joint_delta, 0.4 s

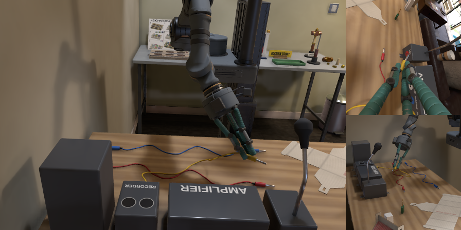R joints -29 -68 53 102 -56 -34 130, 0 598 141, -51 49 -71, -52 49 70, 16. Torso joints 788. Base. Camera 234 1310 588, -1 -91 -43, -100 -1 5

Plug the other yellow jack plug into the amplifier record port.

R645367483538745545369484 B500500500
